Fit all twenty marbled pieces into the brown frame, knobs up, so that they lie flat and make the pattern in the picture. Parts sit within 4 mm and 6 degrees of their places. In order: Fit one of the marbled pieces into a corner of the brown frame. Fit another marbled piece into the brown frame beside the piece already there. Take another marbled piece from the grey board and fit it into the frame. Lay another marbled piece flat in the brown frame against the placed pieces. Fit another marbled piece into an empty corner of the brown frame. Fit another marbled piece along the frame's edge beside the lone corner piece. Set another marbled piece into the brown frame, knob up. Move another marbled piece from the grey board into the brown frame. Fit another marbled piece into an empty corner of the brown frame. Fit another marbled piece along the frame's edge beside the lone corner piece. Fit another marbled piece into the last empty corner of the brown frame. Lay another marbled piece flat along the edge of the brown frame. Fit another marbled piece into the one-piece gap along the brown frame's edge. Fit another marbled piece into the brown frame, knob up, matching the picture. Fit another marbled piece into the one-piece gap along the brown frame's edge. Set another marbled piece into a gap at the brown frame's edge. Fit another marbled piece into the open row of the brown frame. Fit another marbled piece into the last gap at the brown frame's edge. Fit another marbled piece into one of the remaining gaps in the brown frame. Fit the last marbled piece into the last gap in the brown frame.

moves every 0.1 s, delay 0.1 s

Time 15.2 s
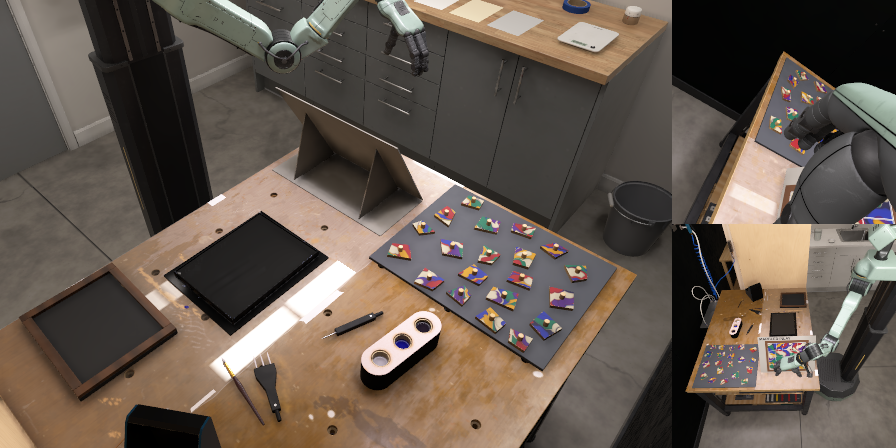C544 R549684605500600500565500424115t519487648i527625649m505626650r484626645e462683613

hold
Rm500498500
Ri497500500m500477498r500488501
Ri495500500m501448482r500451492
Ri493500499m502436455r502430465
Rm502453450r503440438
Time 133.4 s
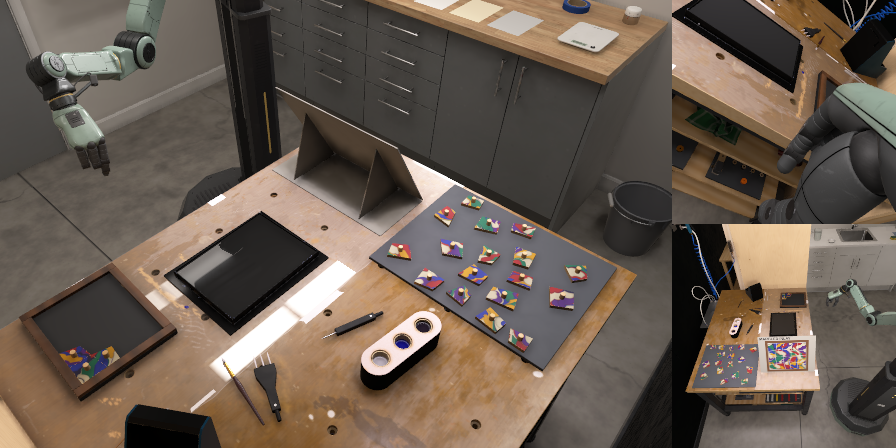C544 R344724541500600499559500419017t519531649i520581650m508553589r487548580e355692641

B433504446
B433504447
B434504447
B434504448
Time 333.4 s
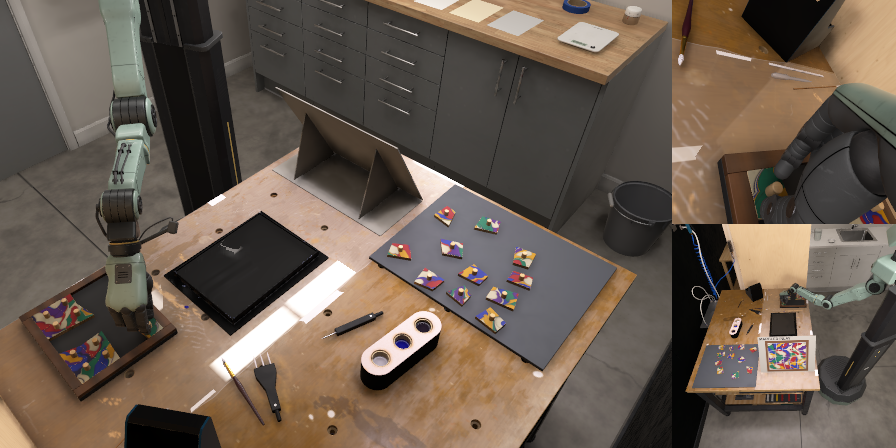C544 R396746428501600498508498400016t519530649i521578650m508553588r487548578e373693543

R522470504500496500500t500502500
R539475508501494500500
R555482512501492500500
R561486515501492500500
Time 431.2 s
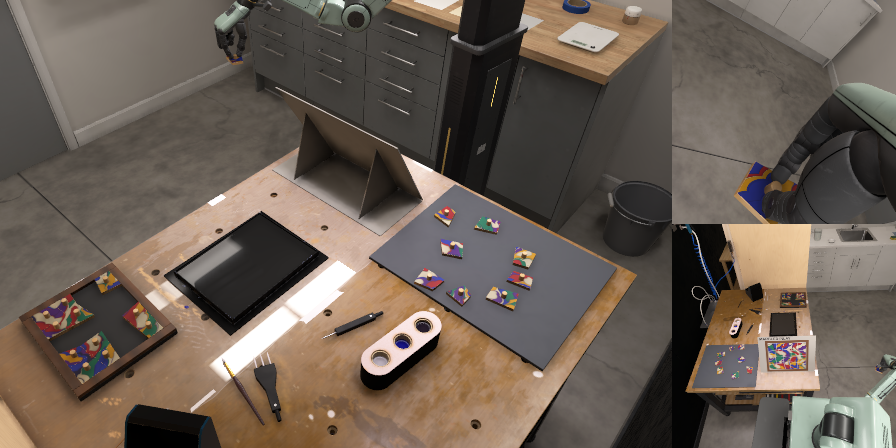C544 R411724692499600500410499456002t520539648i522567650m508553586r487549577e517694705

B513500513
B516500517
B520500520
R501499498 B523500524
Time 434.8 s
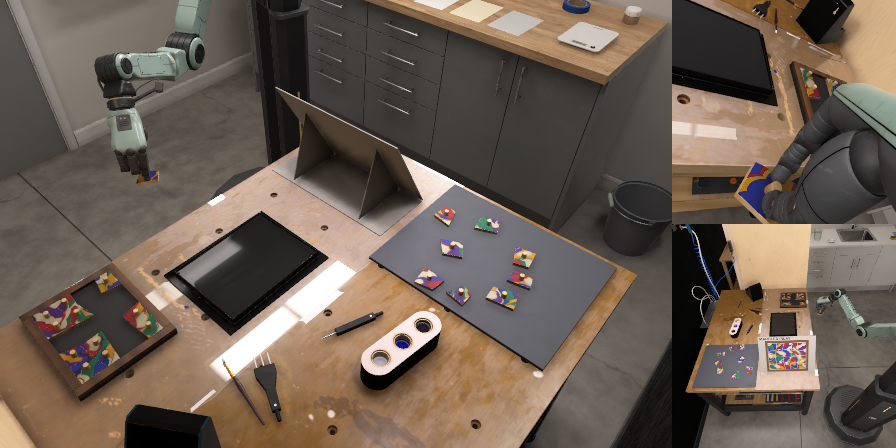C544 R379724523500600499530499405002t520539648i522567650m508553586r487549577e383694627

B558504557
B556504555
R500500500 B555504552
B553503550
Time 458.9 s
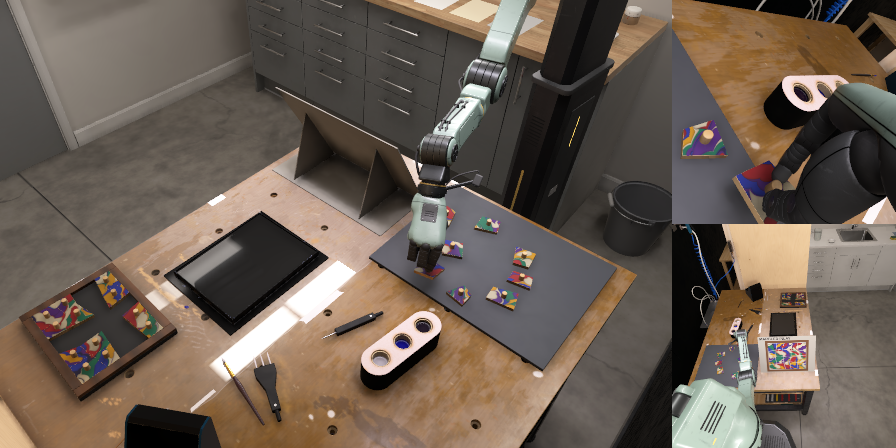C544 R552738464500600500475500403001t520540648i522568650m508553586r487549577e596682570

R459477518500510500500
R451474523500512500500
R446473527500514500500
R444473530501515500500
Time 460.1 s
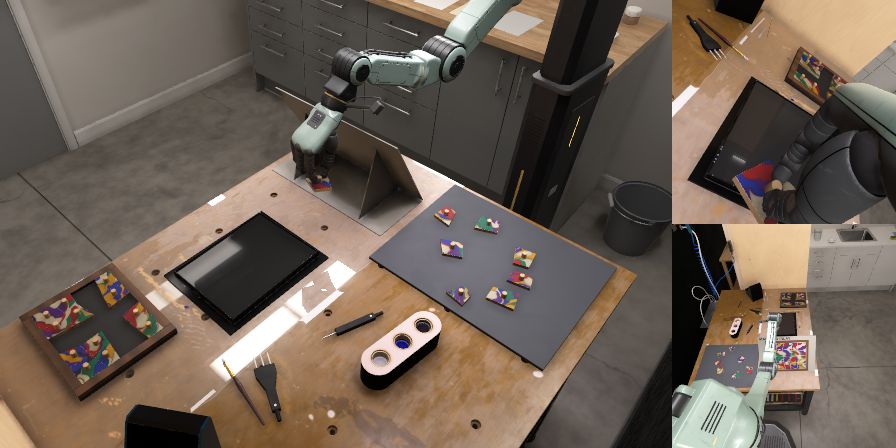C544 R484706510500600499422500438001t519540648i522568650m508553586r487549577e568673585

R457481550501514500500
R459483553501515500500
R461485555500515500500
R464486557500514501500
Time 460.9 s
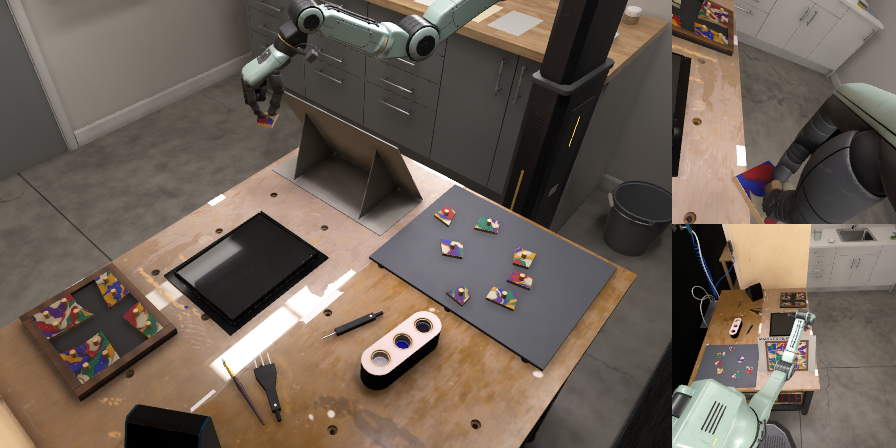C544 R451694561500600499402500478001t519540648i522568650m508553586r487549577e553668605

R478498565500514500500
R481500566500514500500
R485504567501515500500
R489507568501515500500
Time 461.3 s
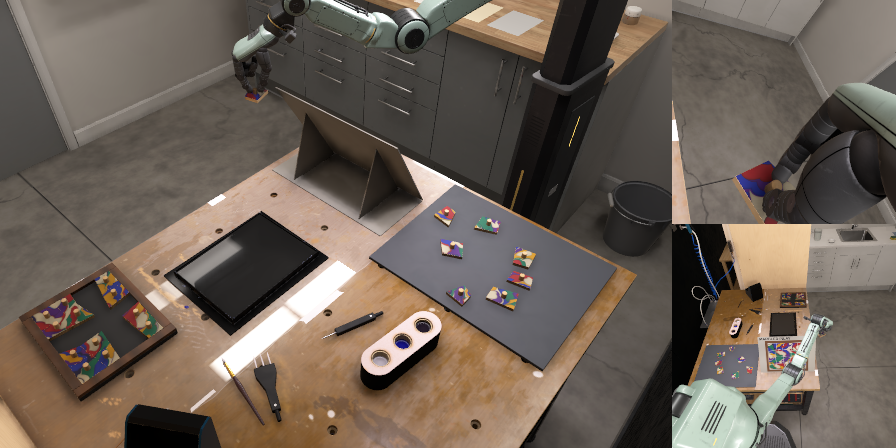C544 R442694591500600499400500501001t519540648i522568650m508553586r487549577e549669617

R491509568501514500500
R494511568501514501500
R498514568501514501500
R502517567500514500500
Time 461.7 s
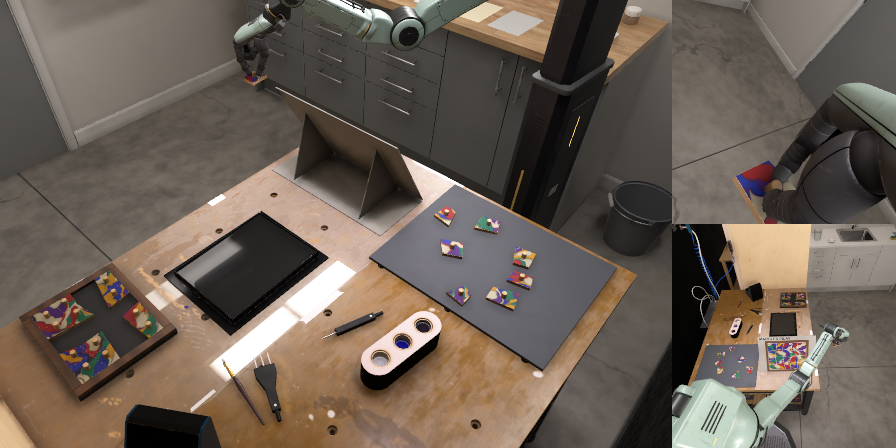C544 R440700621500600500403500522001t519540648i522568650m508553586r487549577e550674630

R505518567500515500500
R508521566501514500500
R510522564501514500500
R513523563501514500500
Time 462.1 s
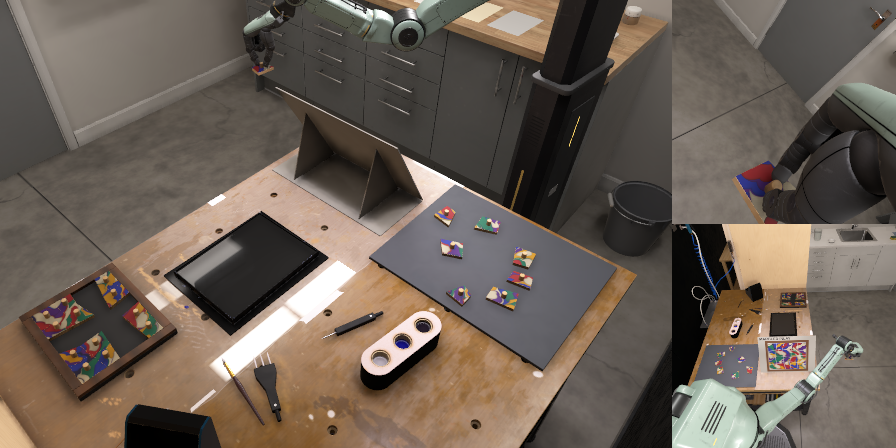C544 R443709651500600499410500544001t519540648i522568650m508553586r487549577e553680642

R516524562501514500500
R519525562501515500500
R520525559500514500500
R518521547500511499500
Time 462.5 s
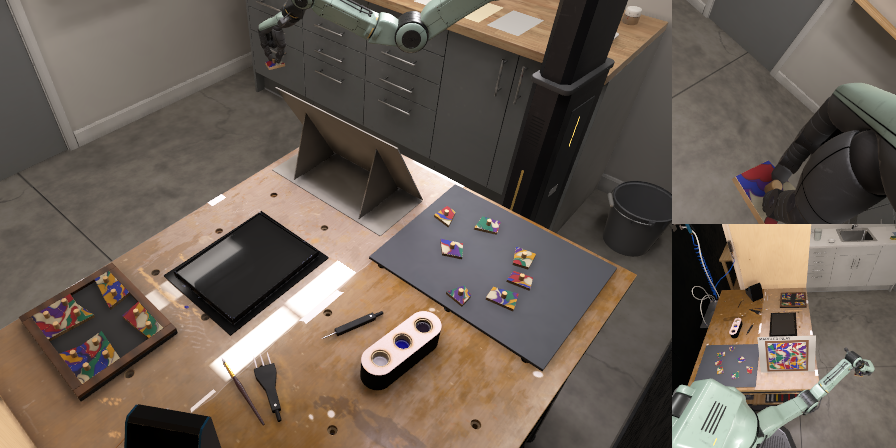C544 R451720679499600499422500562001t519540648i522568650m508553586r487549577e559687652

R513515532501508499500
R507508516501504500500
hold
hold
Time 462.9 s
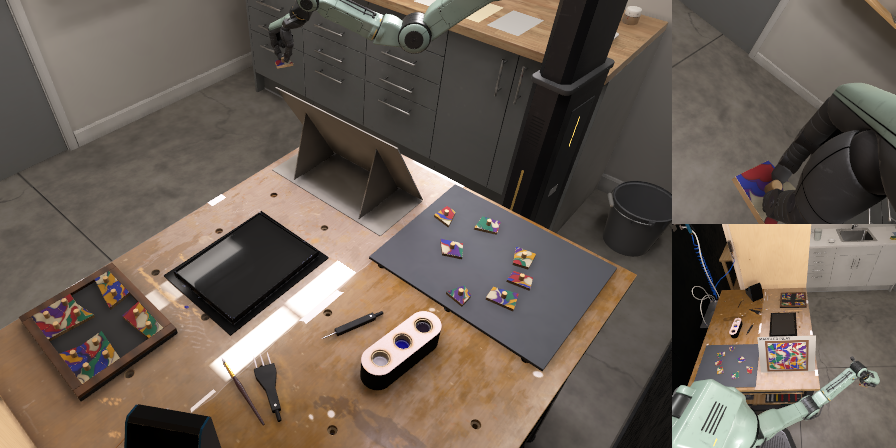C544 R455724688500600499426500568001t519540648i522568650m508553586r487549577e562689655

hold
hold
B505500500
B514500500
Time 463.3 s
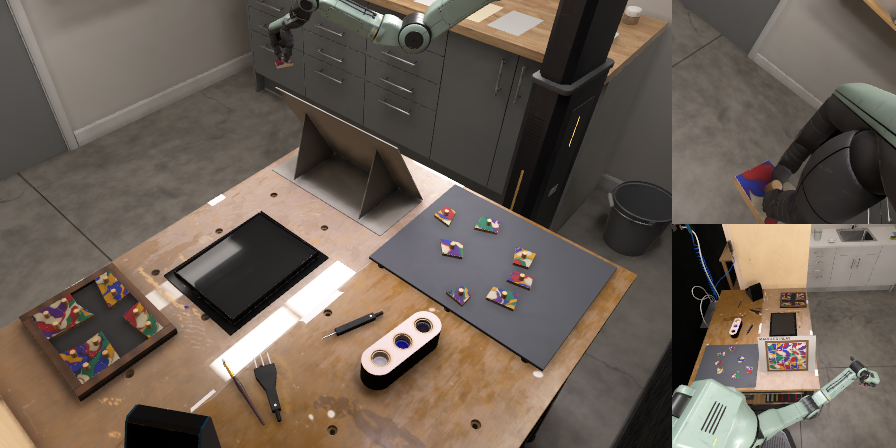C544 R454724688500600500426500568001t519540648i522568650m508553586r487549577e561689656

B523500500
B531500500
B539500500
B546500500
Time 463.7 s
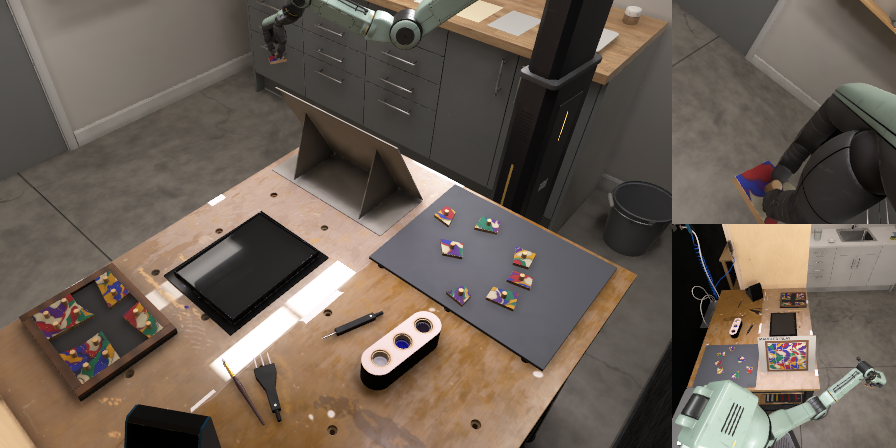C544 R445724698500600500427500568001t519540648i522568650m508553586r487549577e552689666

B552500501
B556500501
B558500500
B558500500
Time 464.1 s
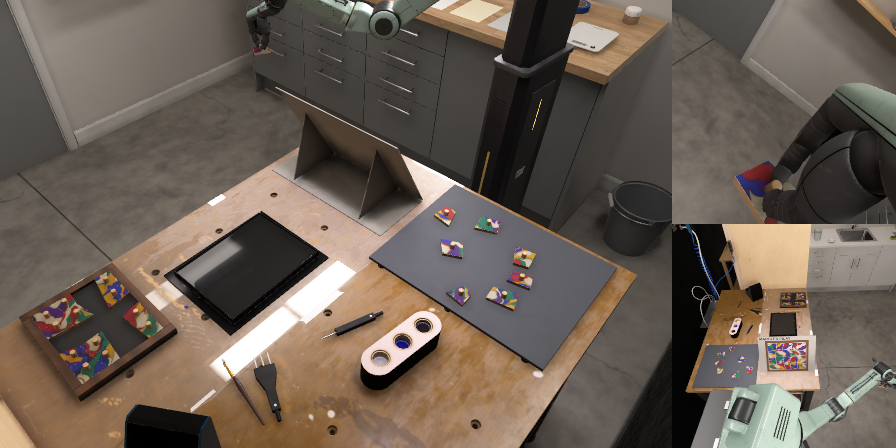C544 R428724716500600500426500568001t519540648i522568650m508553586r487549577e536689684

B558500500
B556500500
B552500500
B547500500
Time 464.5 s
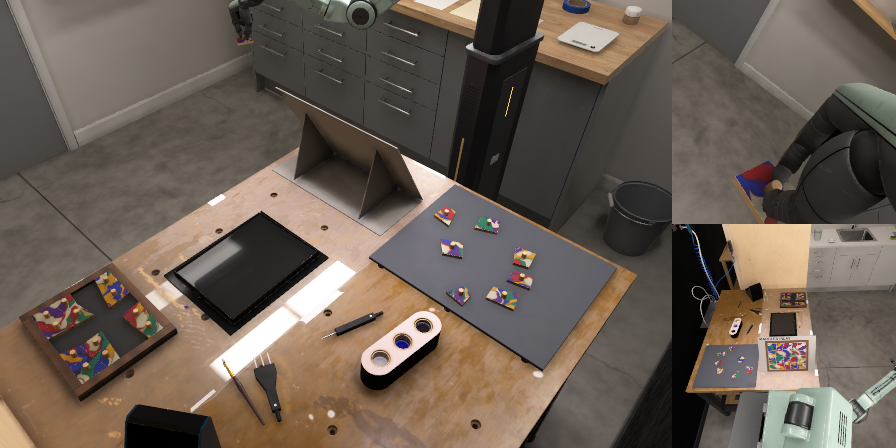C544 R412724735500600500426500568001t519540648i522568650m508553586r487549577e519689702

B540500500
B533500500
B524500500
B515500500
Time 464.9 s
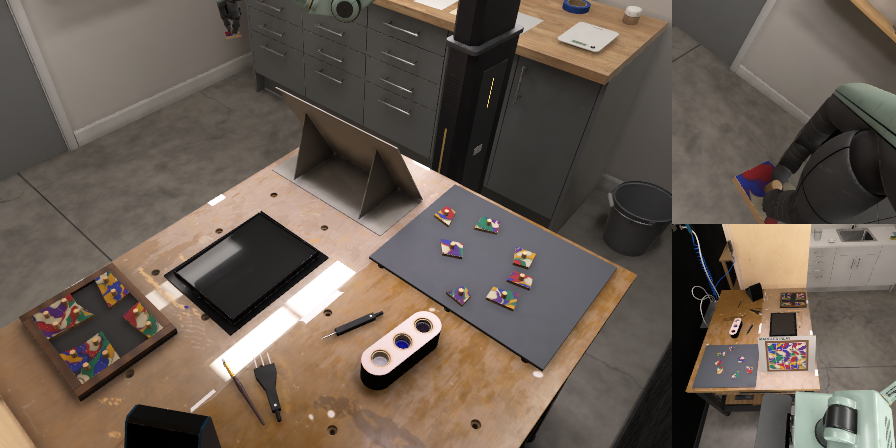C544 R401724746500600500426500568001t519540648i522568650m508553586r487549577e509689713

hold
B502500501
B504500504
B508500508
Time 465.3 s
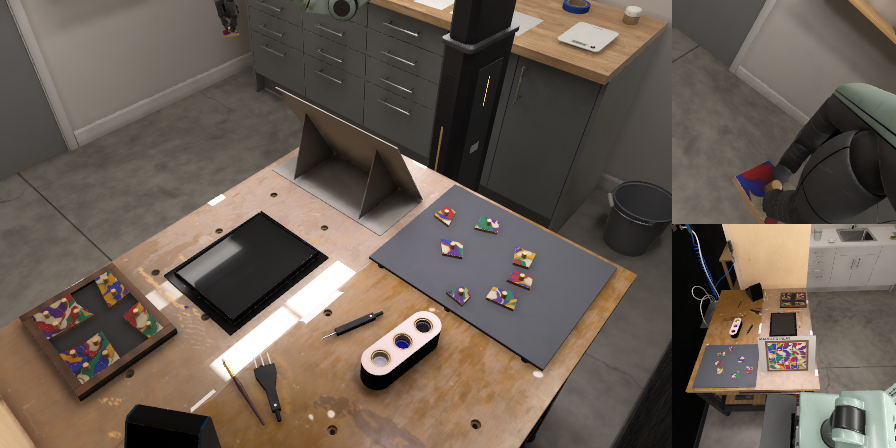C544 R400723746500600500426500567001t519540648i522568650m508553586r487549577e507689715

B511500511
B514500514
B517500517
B520500521
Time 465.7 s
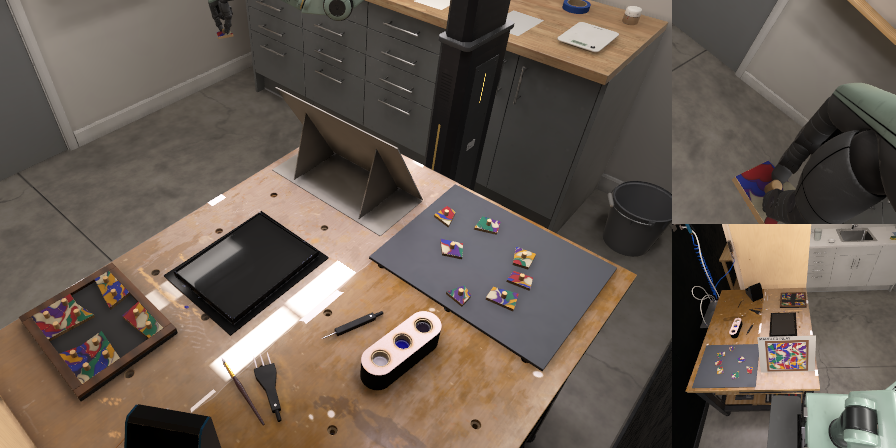C544 R393724743500600500423500564001t519540648i522568650m508553586r487549577e502689715

R500500499 B523501524
B527501527
R499501500 B530501528
B532501531
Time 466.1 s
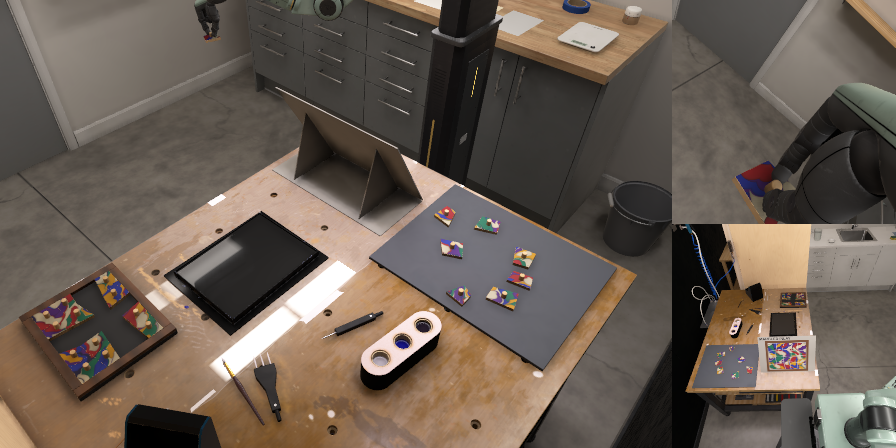C544 R381724734500600500418500558001t519540648i522568650m508553586r487549577e491689716

B535501534
B537501537
B540502540
B543502543
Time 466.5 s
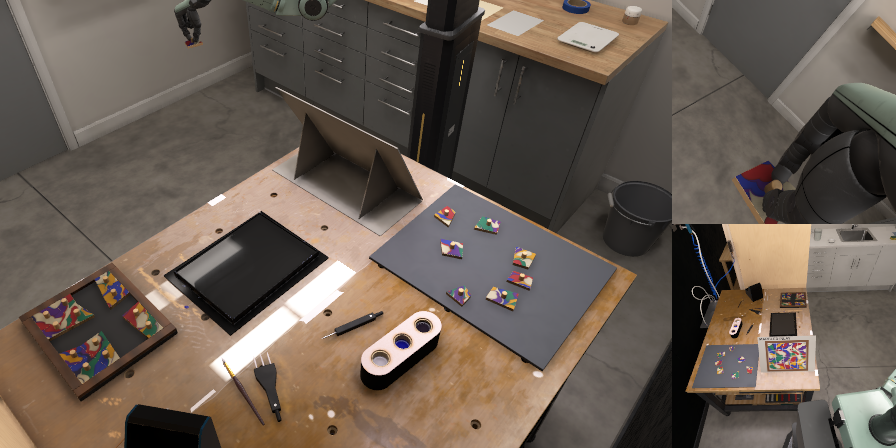C544 R365724721500600500412500548001t519540648i522568650m508553586r487549577e477689715

R499500499 B545502543
B547502546
B550502549
B552503551
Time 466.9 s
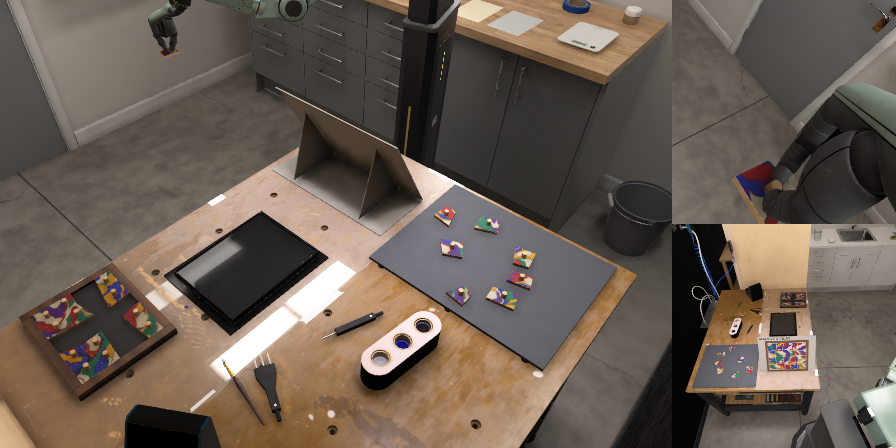C544 R347724701500600500406500534001t519540648i522568650m508553586r487549577e458689712

B554503553
B555503553
B557503555
B559503558
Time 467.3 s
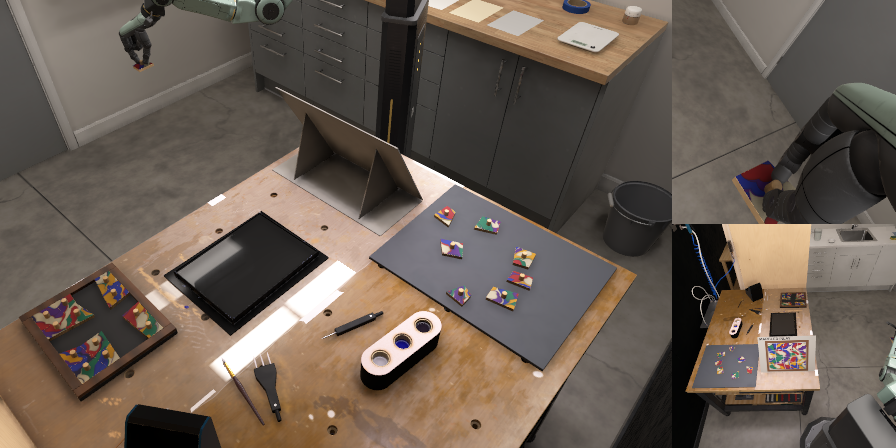C544 R329724675500600500402500518001t519540648i522568650m508553586r487549577e437689705

B560504559
R500501499 B561504561
B562504560
B564504561
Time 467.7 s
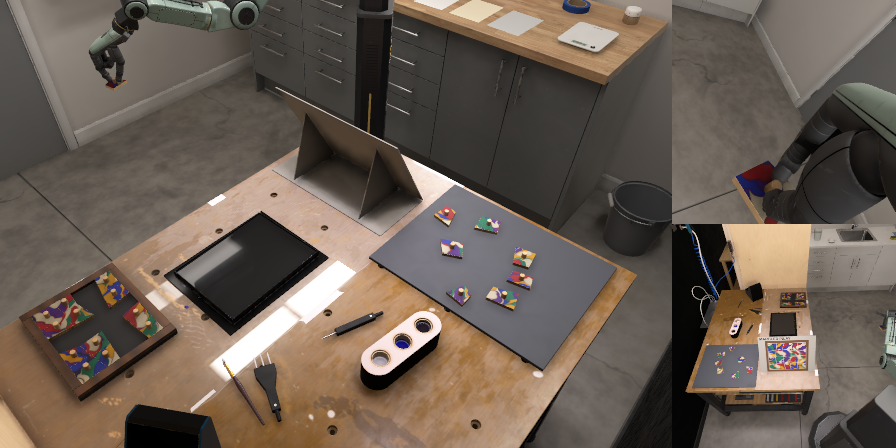C544 R316724643500600500400500499001t519540648i522568650m508553586r487549577e416689693

B565504563
B565504564
B565504564
B566504564
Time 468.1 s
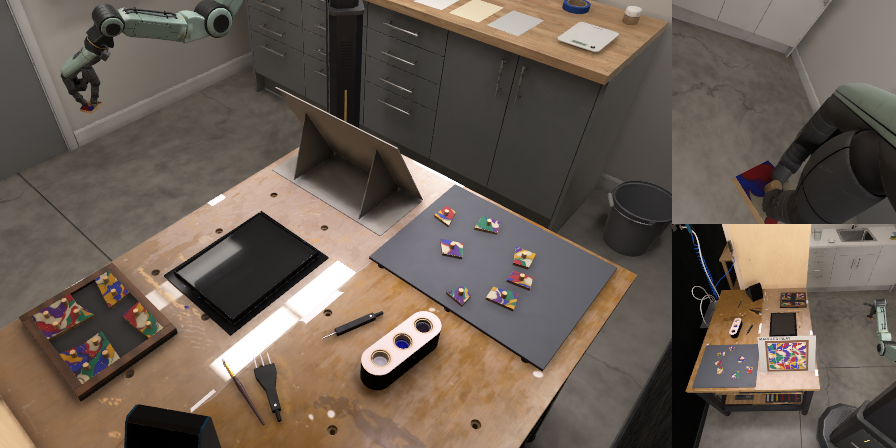C544 R308724608500600500402500479001t519540648i522568650m508553586r487549577e396689677

B567505565
B566505566
B566505564
B566505563
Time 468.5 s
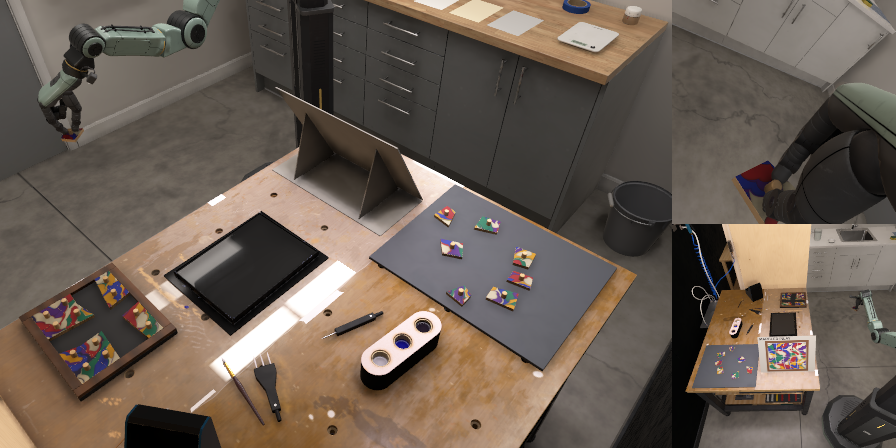C544 R309724570500600500409500458001t519540648i522568650m508553586r487549577e380689656

B565504562
B565504562
B565504563
B564504562
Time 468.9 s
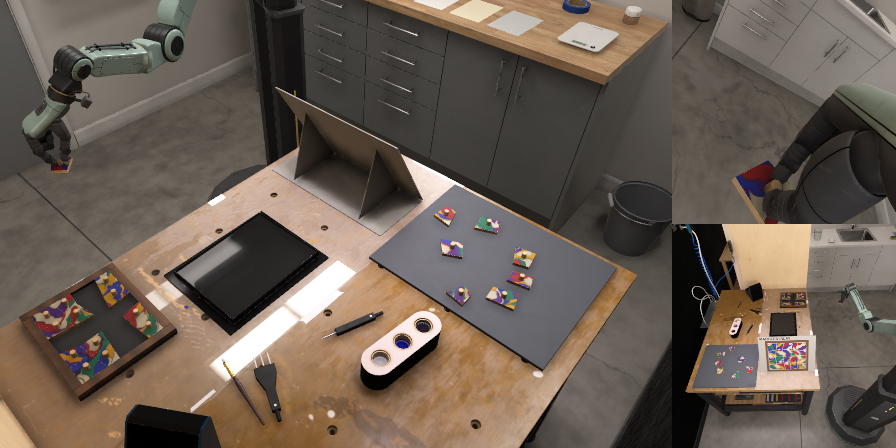C544 R316724534500600500419500441001t519540648i522568650m508553586r487549577e369689632

B562504560
B561504559
B560504557
B558504555
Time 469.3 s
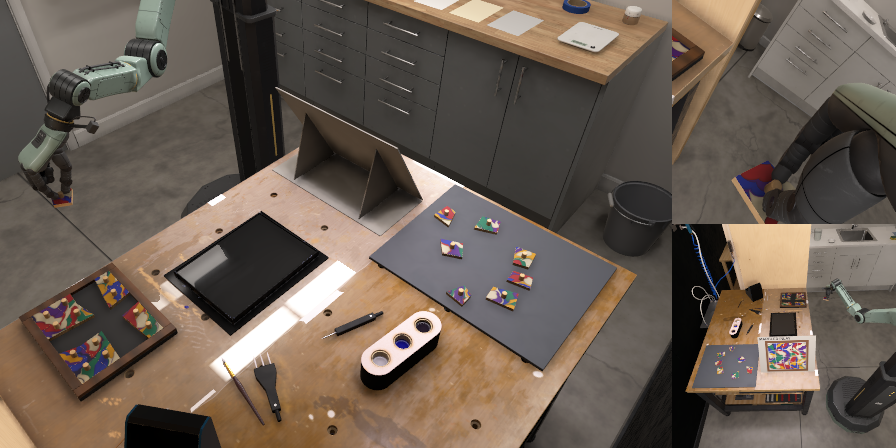C544 R330724501500600500432500426001t519540648i522568650m508553586r487549577e363689609

B557504553
B556503551
B554503549
B551503548
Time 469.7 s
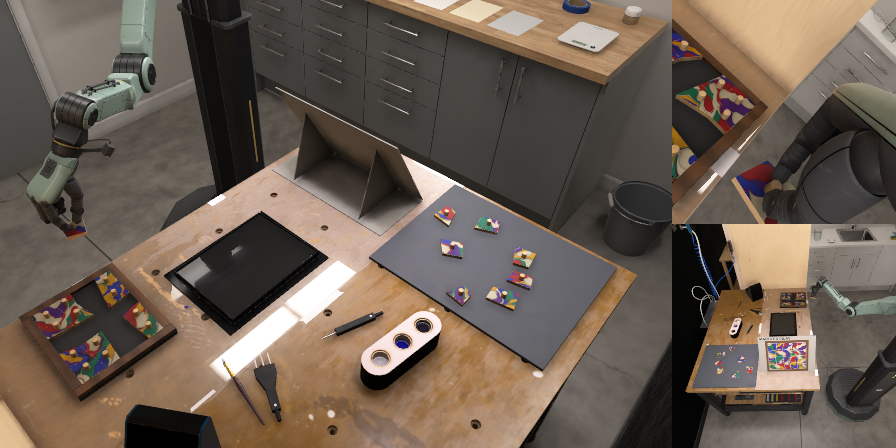C544 R348724475500600500446500416001t519540648i522568650m508553586r487549577e361689586

B549503545
R500499501 B547502542
B545502540
B543502539
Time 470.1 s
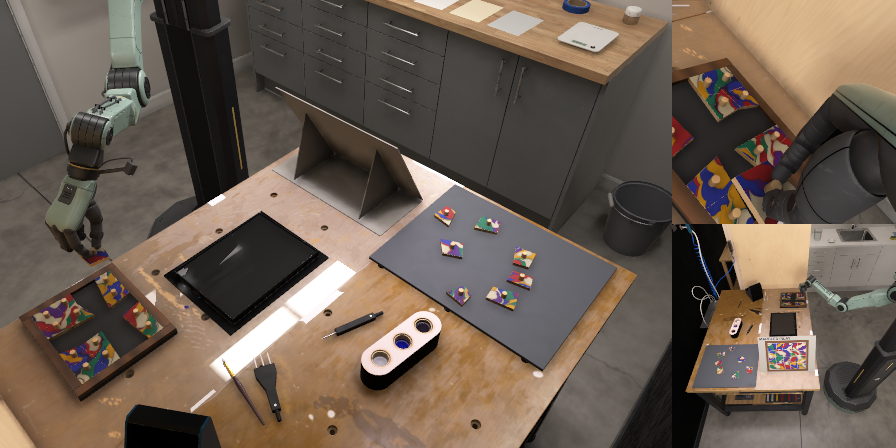C544 R367724456500600500460500409001t519540648i522568650m508553586r487549577e363689567

B541501536
B538501533
B535501532
B532501529
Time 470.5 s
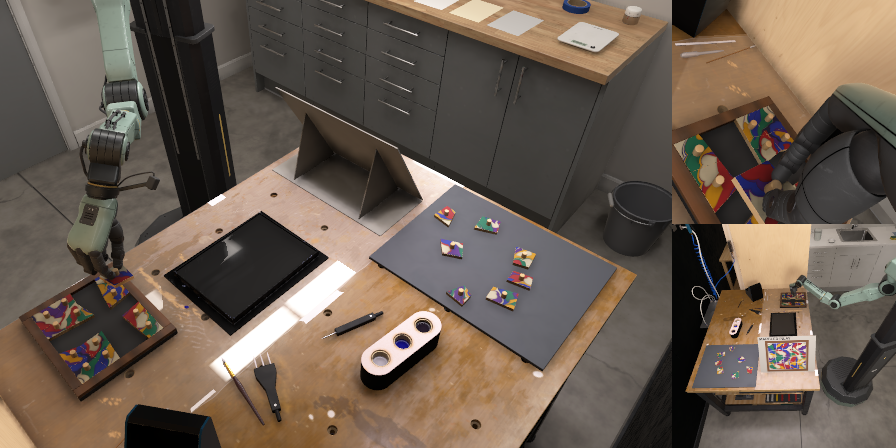C544 R383724442500600500471500404001t519540648i522568650m508553586r487549577e366689552

B529501526
B526500523
R499499500 B524500520
B521500519
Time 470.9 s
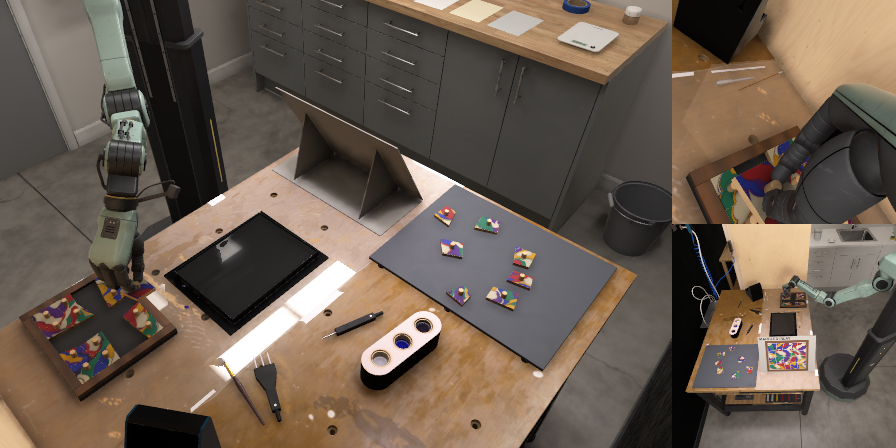C544 R395724433500600500479500402001t519540648i522568650m508553586r487549577e369689542

B518500517
B515500514
B512500512
B508500509
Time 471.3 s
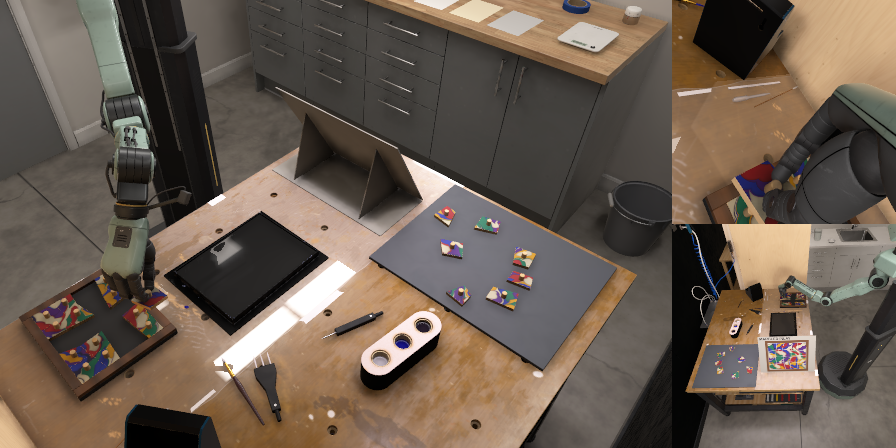C544 R402724428500600500483500401001t519540648i522568650m508553586r487549577e371689536

B505500507
hold
hold
hold
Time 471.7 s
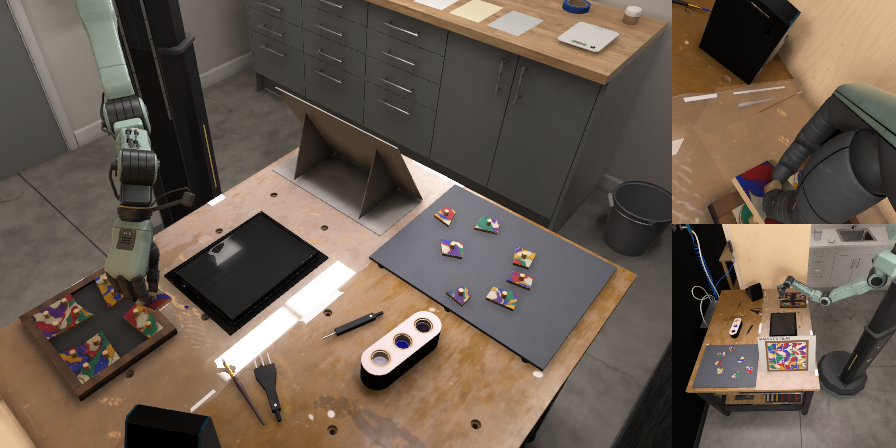C544 R403724428500600500484500401001t519540648i522568650m508553586r487549577e372689535

R488501497500503500500 B500500500
R473504492500506500500
R458507489500508500500
R448509488500510500500
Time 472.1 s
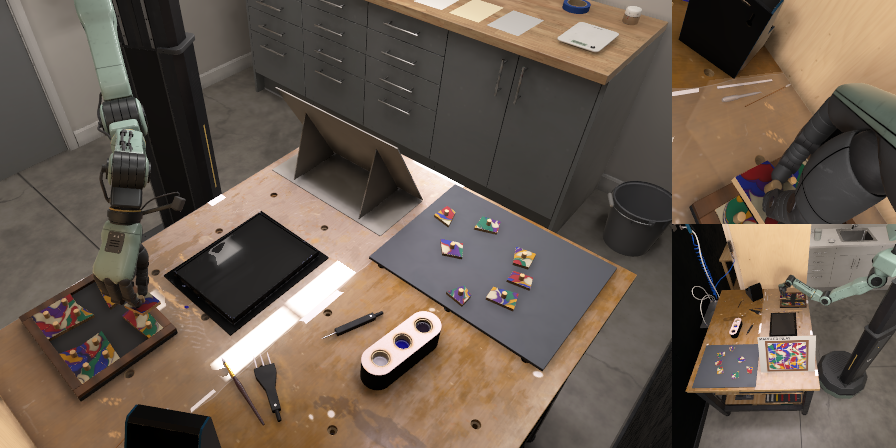C544 R392726425500600500476500403001t519540648i522568650m508553586r487549577e368689534

R443511489500512500500
R443512491500512500500
R444515493500512501500
R446519494499511501500
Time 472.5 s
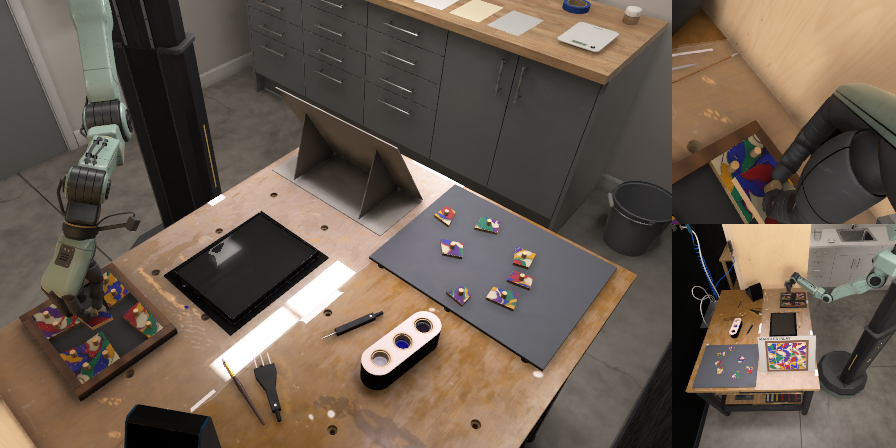C544 R367731421500600500459500409001t519540648i522568650m508553586r487549577e358690532

R455523496499509500500
R467526499500507500500
R482525500500504501500
R495522500
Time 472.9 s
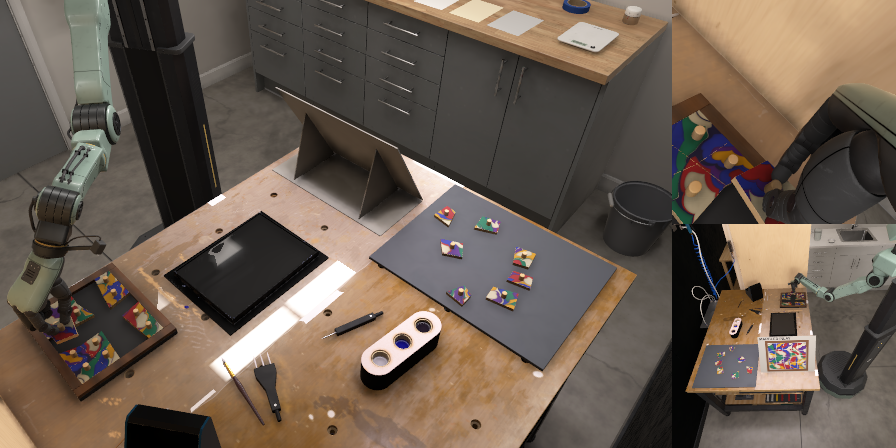C544 R352742419500600500449501414001t519540648i522568650m508553586r487549577e352692533

R501513500
hold
hold
hold
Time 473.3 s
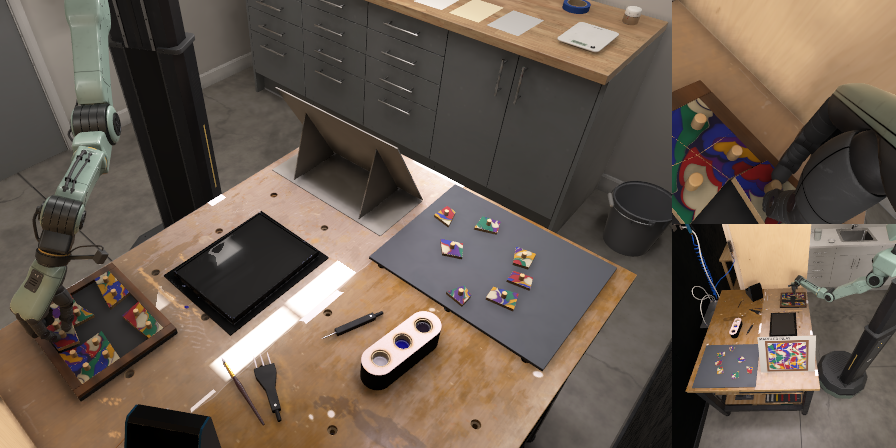C544 R352746419500600500449500414001t519540648i522568650m508553586r487549577e352692533

R500504501498500500500
R500509501
R499508500499501501500
R498504498
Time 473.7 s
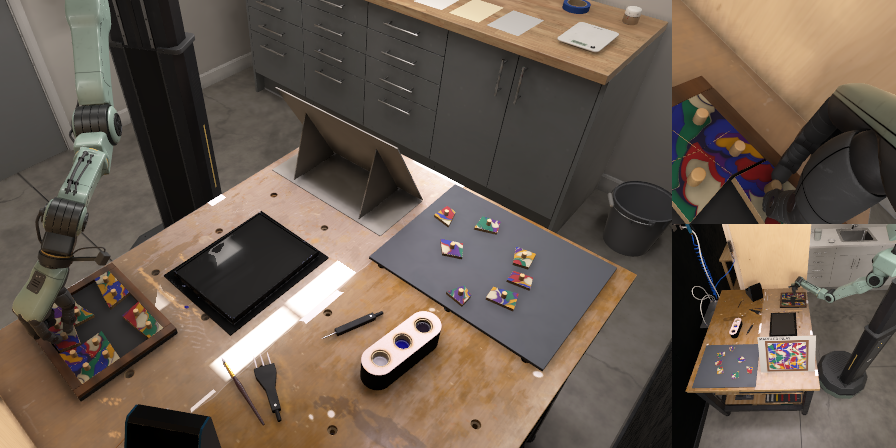C544 R352748419499600498449498414001t519540648i522568650m508553586r487549577e352693534

R499502499499500500500
R500501499
R500500500
hold
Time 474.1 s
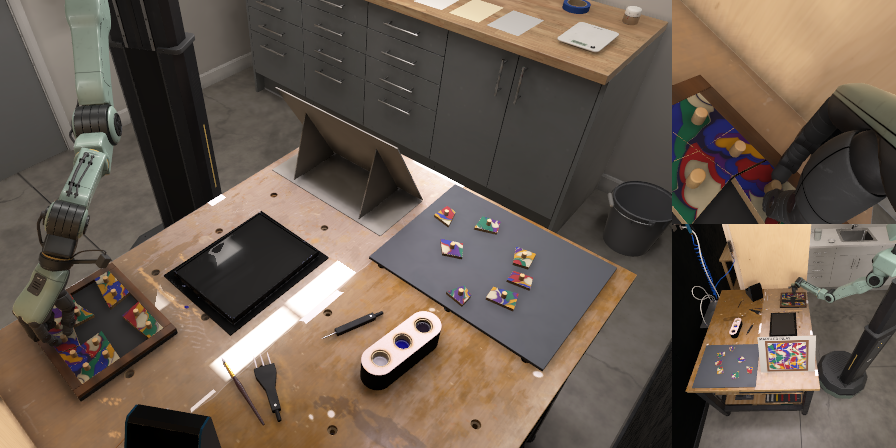C544 R351749419499600497449497414001t519540648i522568650m508553586r487549577e352693534

hold
hold
R500501500t501501500i500499500
Rt500501500i500501500
Rt500499500
